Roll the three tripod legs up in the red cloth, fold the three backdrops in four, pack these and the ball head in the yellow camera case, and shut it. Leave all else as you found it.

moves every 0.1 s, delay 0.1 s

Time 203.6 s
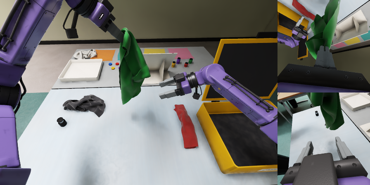C545 R529605354414550510512500599069e616589275 L489547361554576535445500584003e408560305 E509546

hold
R499500499 L500500500500501501500
R500501498500499500500 L500500499500503502500
R500502497500499501500e500506498 L500500498501506503500
R501503496500499502500 L500500497501508504500
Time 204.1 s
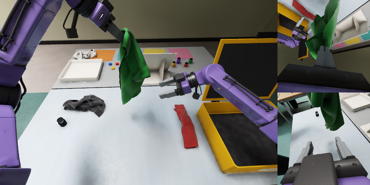C545 R529605354414550510512500599069e617589275 L489547361554577535446500584003e409560305 E509546

R501503495500499502500 L500500496501511506500
R501503494500498502500 L500500495501514507500e509498504
R501503493500498502500 L500500495502515508500
R502504493500498503500 L499500496502515508500
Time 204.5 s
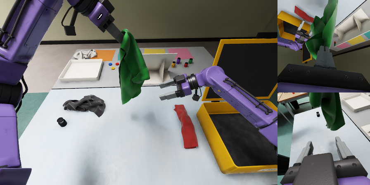C545 R529606353413548509511500599069e617591274 L489547360553580529456496590003e410559306 E509546

R502504493500498503500 L499500496502515508500
R502504493500498503497 L499500495502516508500
R501503493500498503500 L499500495502516508500
R501503493500498503500 L499500495502516508500
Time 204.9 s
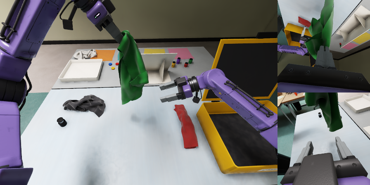C545 R530607350411546507508501600066e618593273 L489547358550584522473491596003e413558307 E509546

R501504493500498503500 L499500496501515508500
R502504493 L499500496501515508500e512494503
R502504493500498503500 L499500495501516508500
R502503493 L499501495502516508500
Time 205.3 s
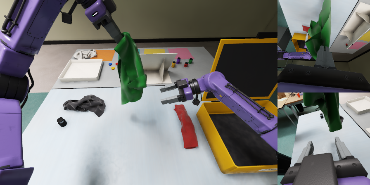C545 R530608348410543505506501600066e619594271 L489547357546587516489488599003e417555307 E509546

R501504493500498503500 L498500496502516508500
R501503493500498503500 L498500496502515508500
R501504493501498503500 L498500496502515508500e506486497
R501504493501498503497 L498501496502515508500e504485495
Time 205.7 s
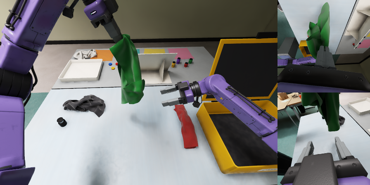C545 R531610346409540504505501600066e620596270 L488547356541591510508486599003e420553308 E509546

R501504494500498503500 L498500496502516508500e505482494
R502503494500498503500 L498500496501516508500e506482494
R502503494 L498499496501516508500e508482494
R502504493500498502500 L498499496501515508500e507483494
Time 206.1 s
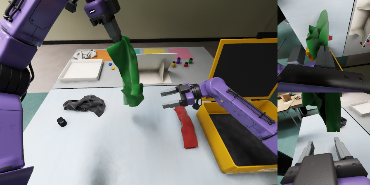C545 R531611344407537502502501600063e620597268 L487548354533594505529485595003e421547306 E509546

R501504493500498503500 L498500496502515508500e507484493
R501504493500498503500 L498500496502515507500e507483494
R501504493500498503500 L497500497502516507500e507484493
R501504493500498503500 L497499497502516508500
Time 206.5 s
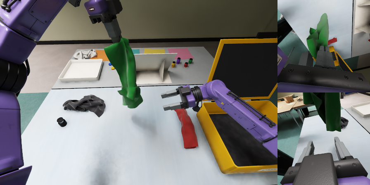C545 R532612342406534500500501600063e621599267 L487548353524597501546487588003e424542304 E509546

R501503493500498503500 L497499497502516508500e509485493
R501503493500498503497 L498500497502516508500
R502503493500498503497 L498500497501515508500e509485492
R502504493 L498500497501515508500
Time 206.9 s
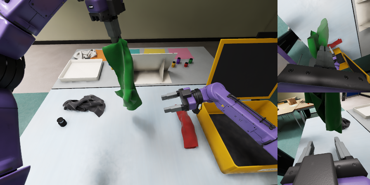C545 R532613340405531498498501600060e621600265 L486547352516599500562490578003e426537302 E509546

R502504493500498502500 L498499497502515508500e508484491
R501504493500498503500 L498499497502516508500
R501503493 L498499497502515507500e507486491
R501503494500499502500 L498499498501513506500
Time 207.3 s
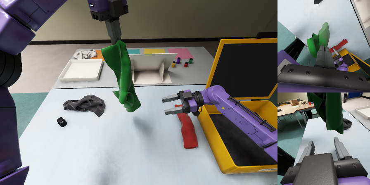C545 R533615337404529496496500600060e622601264 L485548351507600499575495566003e429533300 E509546

R501502496500499502500 L498499498501509505500e506490493
R501502497 L498500499501506504500
hold
L500500499500502501500
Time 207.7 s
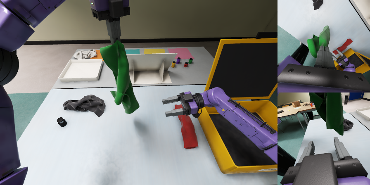C545 R533616336404526495495500600060e622602263 L485547351501600500583500556003e431530298 E509546

hold
hold
hold
hold
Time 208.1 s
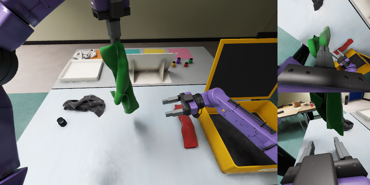C545 R533616336404526495495500600060e622602263 L485547351500600500584500555003e431529297 E509546

hold
hold
hold
hold
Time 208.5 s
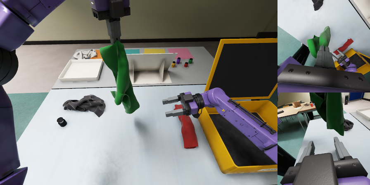C545 R533616336404526495495500600060e622602263 L485547351500600500584500555003e431529297 E509546

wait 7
R499500500 L500499500500502500500e500497498
R499501500 L499499500500504500500e500496497
R497503500 L499499499500507500500e500495495
R497505501 L499499499500510500500
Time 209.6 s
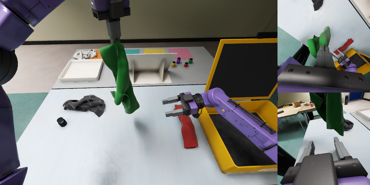C545 R533616336404526495495500600060e622602263 L485548351500600500584500554003e431529297 E509546

R496506501 L499498499500513500500e501495495
R495507502 L500498499500515500500e501494495
R494508502 L499498499500517500500
R494508501 L499498499500517500500
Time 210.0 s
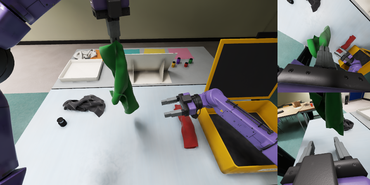C545 R532618336404526495494500600060e621603263 L484547350500600500590500543003e432527296 E509546

R495508501 L499498499500518500500e499500499
R495508501 L499498499500517500500
R495508502 L499498499500518500500e500497496
R494508501 L499498498500517500500
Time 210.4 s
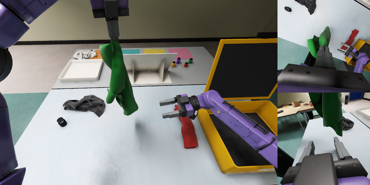C545 R530620337404526495495500600060e620604264 L484547350500600500597500524003e432527295 E509546

R494508501 L499498498500517500500
R495508501 L499497498500517499500e500497497
R495508502 L499497499500518499500
R495508502 L499498499500518500500
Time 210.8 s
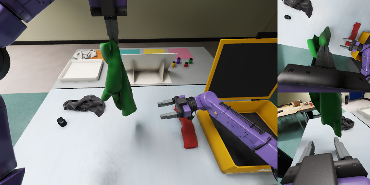C545 R528623337404526495494500600060e619605265 L484546350500600500600500505003e431526295 E509546

R494508502 L499498499500518500500e501497498
R494508502 L499498499500517500500
R494508502 L499497499500517500500
R495508501 L499498499500517500500
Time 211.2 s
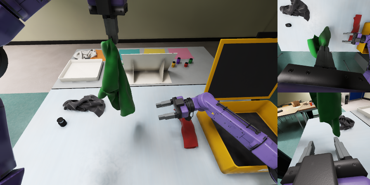C545 R526626338404526495494500600060e618607266 L484545349500600500599500485002e431526294 E509546

R495508501 L499498499500517500500e500498498
R495508501 L499498499500517500500
R494508502 L499498498500518500500
R495507501e494507502 L499498498500518500500e501497497
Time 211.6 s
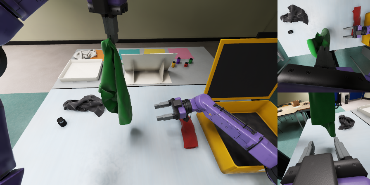C545 R525628338404526495494500600060e616608267 L483545349500600500594500466002e431525293 E509546

R495508502 L499498498500518500500
R495508502 L499498499500517500500
R494508501 L499497499500517500500e501497497
R494508501501500500500 L499497499500517500500
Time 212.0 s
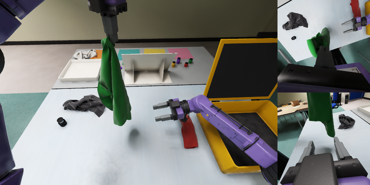C545 R523631339404526495494500600060e614610267 L483544349500600500585500448002e431525293 E509546

R494508501 L499497499500517500500
R495508502 L499498498500517500500
R495508502 L499498499499518500500e501499499
R495508502 L499499499499518500500
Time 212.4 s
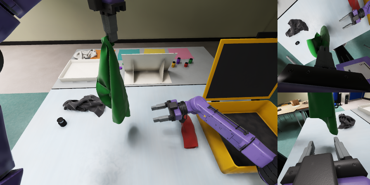C545 R521633339404526495494499600060e613611268 L483543348500600500574500433002e431525293 E509546

R495507501 L499498499500516500500e501496496
R496506501 L499498499500514500500
R497505501 L499498499500511500500
R497503501 L499499499500508500500
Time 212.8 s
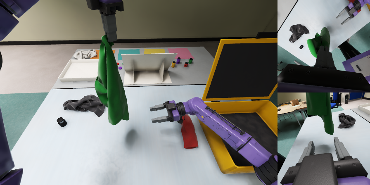C545 R520636340404526495494500600060e611612269 L482543348500600500560500420002e431524292 E509546

hold
L500500500
hold
R500500499
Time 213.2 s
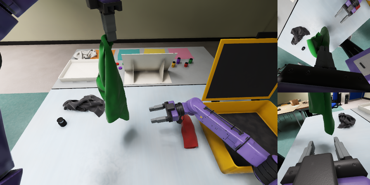C545 R519637340404526495494500600060e611612269 L482542348500600500555500416002e431524292 E509546

hold
hold
hold
hold
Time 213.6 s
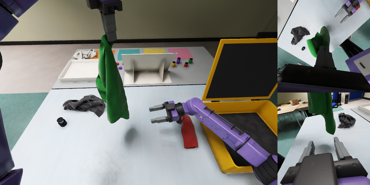C545 R519637340404526495494500600060e611612269 L482542348500600500555500416002e431524292 E509546

hold
hold
hold
hold
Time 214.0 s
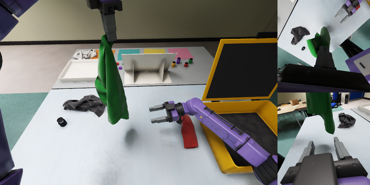C545 R519637340404526495494500600060e611612269 L482542348500600500555500416002e431524292 E509546

hold
hold
hold
hold
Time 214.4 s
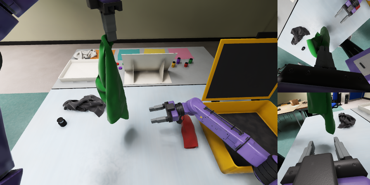C545 R519637340404526495494500600060e611612269 L482542348500600500555500416002e431524292 E509546

hold
hold
hold
hold
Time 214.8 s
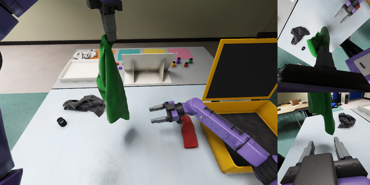C545 R519637340404526495494500600060e611612269 L482542348500600500555500416002e431524292 E509546

hold
hold
hold
hold
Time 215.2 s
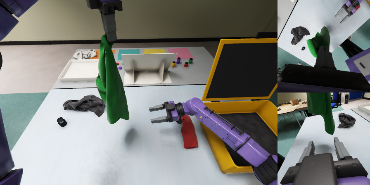C545 R519637340404526495494500600060e611612269 L482542348500600500555500416002e431524292 E509546

hold
hold
hold
hold
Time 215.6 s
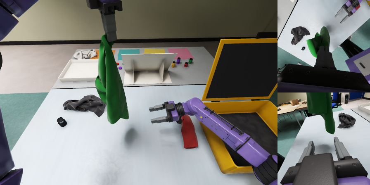C545 R519637340404526495494500600060e611612269 L482542348500600500555500416002e431524292 E509546

R498502502
R496505504
R491510507500500501500
R486515510500500502500
R480519513499500503500
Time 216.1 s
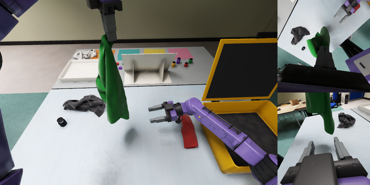C545 R517639341403525495494500600060e609613270 L482542348500600500555500416002e431524292 E509546

R477522515499500503500
R474521514499500503500
R472520513500500503500
R471516510500501503500
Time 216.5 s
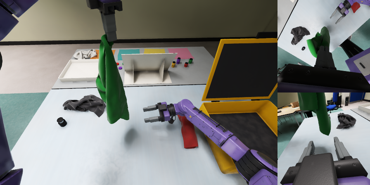C545 R510646346403522494494500600060e601616275 L482542348500600500555500416002e431524292 E509546

R470513508500501503500e470510508
R470509505e473509506
R469507503500501502500
R468505500
